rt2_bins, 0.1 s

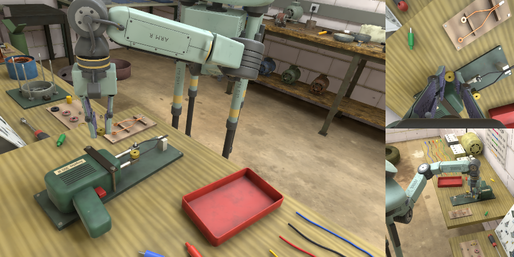R 743 -109 990, 0 0 -100, -55 83 0, 19. Camera 1180 226 1336, -82 -21 -53, -31 95 11

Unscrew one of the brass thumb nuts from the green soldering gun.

0 129 126 119 126 128 86 229
